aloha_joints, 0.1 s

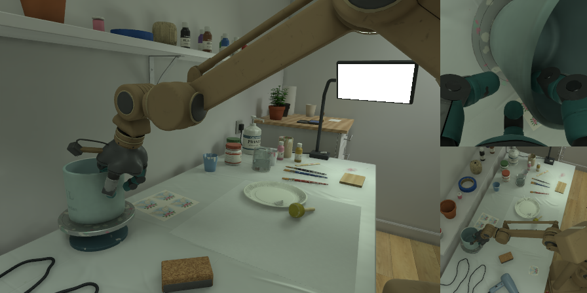R joints -66 52 120 -2 66 60, 350 699 160, 19 36 -91, 97 6 22, 34, tips 0 -27 119, 25 15 119, -23 13 118. Torso joints 57. Camera -225 410 410, 97 8 -24, 10 -99 4
[-1.149, 0.913, 2.087, -0.029, 1.155, 1.054, 0.26, 0.000, -0.027, 0.119, 0.025, 0.015, 0.119, -0.023, 0.013, 0.118, 0.057]

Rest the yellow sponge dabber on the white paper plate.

[-1.149, 0.910, 2.088, -0.028, 1.155, 1.055, 0.37, 0.000, -0.034, 0.119, 0.030, 0.017, 0.120, -0.030, 0.017, 0.119, 0.057]
